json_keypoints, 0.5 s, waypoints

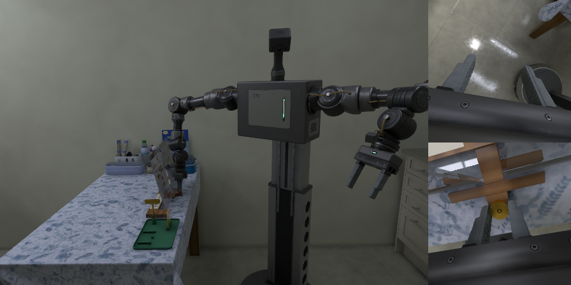R 180 -585 42, 5 -7 -100, -78 -62 1, 26. L 423 469 381, 43 -27 -86, -53 -85 0, 70. Base. Camera 1266 643 705, -74 -64 -23, -65 76 -3
{"right": {"points": [174.4, -576.6, 161.3, 198.4, -570.6, 41.6, 162.3, -599.4, 41.8]}, "left": {"points": [371.8, 501.2, 484.6, 399.8, 430.5, 381.5, 447.0, 507.0, 381.0]}, "base": [0.0, 0.0, 0.000]}

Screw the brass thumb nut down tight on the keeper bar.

{"right": {"points": [174.9, -577.5, 161.3, 175.6, -559.0, 39.8, 186.5, -611.2, 43.6]}, "left": {"points": [371.6, 501.0, 484.8, 399.5, 430.3, 381.6, 446.8, 506.9, 381.2]}, "base": [0.0, 0.0, -0.001]}
